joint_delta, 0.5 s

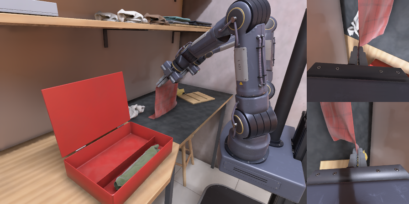R joints -4 11 17 112 -60 37 -34, 514 -157 213, 65 0 -76, 76 -1 65, 2. L joints -46 21 -18 107 -58 43 -30, 516 93 214, 65 13 -75, -76 12 -64, 2. Torso joints 441. Base. Camera 57 845 471, 51 -77 -38, -83 -56 2

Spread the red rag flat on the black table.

R493473488616457469584499 L468489496611463486604503
